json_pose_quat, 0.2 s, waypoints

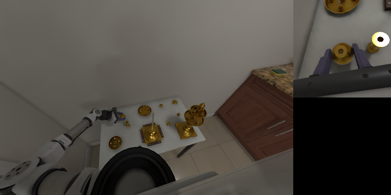R 707 68 44, 21 -68 -70, -96 -29 -1, 47. Base. Head -14 48. Camera 247 -19 748, 65 -16 -74, -25 -97 0
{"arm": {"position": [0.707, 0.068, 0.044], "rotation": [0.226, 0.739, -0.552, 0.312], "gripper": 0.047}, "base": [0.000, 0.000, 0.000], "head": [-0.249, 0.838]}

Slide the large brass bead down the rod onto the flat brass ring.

{"arm": {"position": [0.694, 0.060, 0.093], "rotation": [0.238, 0.717, -0.581, 0.303], "gripper": 0.035}}
